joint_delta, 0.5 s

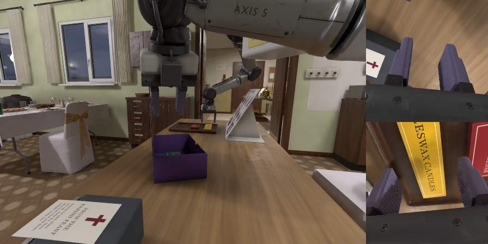R joints -62 31 25 121 40 -67 -62, 66 -472 62, 0 0 -100, 85 -52 0, 71. L joints 41 35 -43 95 69 -94 -58, 522 190 229, -6 -34 -94, -99 17 0, 35. Torso joints 458. Base. Camera 614 524 262, -34 -92 -18, -94 35 0

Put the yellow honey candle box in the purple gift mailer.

R563463470425472513453461 L500500500499500500499500 T501 B500500500
